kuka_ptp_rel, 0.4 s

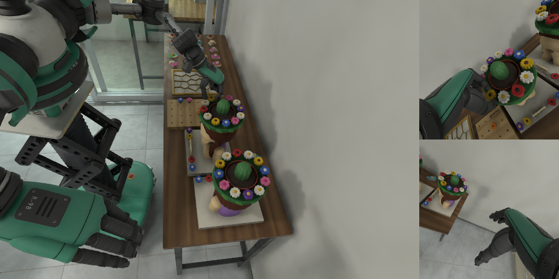R joints 3 71 47 114 79 -103 10, 367 -462 454, 0 0 -100, 100 0 0, 96, tips 15 -12 123, 21 106 124, 4 106 125, -13 107 122, -28 104 102. L joints 81 41 -78 107 50 -80 66, 531 93 270, -1 -1 -100, -100 -1 1, 12, tips 16 -28 124, 15 -65 125, 6 -45 63, -10 -43 56, -22 -42 51. Torso joints 315. Base. Camera 510 -557 814, 4 63 -77, 99 6 10

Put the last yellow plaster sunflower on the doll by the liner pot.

R: PTP_REL {A1 0.00, A2 -0.06, A3 0.06, A4 0.01, A5 -0.01, A6 -0.05, A7 -0.04}
L: PTP_REL {A1 0.98, A2 0.75, A3 1.18, A4 0.79, A5 1.68, A6 -0.33, A7 -2.10}
L: GRIP(17.2)
L: SET_thumb({thumb_x -0.3, thumb_y 6.2, thumb_z 0.8})
L: SET_index({index_x -0.6, index_y -7.7, index_z 1.0})
